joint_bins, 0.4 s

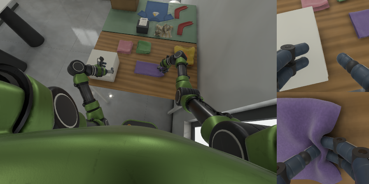R joints -1 30 51 45 -79 84, 647 -123 19, 5 8 -100, -4 -100 -8, 2, tips 0 -11 144, 12 5 146, -12 10 146. L joints 30 -7 125 55 -109 47, 491 287 218, 71 -10 -70, -29 -94 -15, 40, tips 0 29 146, 12 -28 146, -12 -28 147. Torso joints 672. Base. Camera 88 9 871, 35 5 -93, 15 -99 0

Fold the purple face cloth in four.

126 122 145 126 124 135 0 128 128 128 128 128 128 128 128 128 128 128 128 128 128 128 81 128 128 128 128 128 128 128 128 128 128 128 128 128
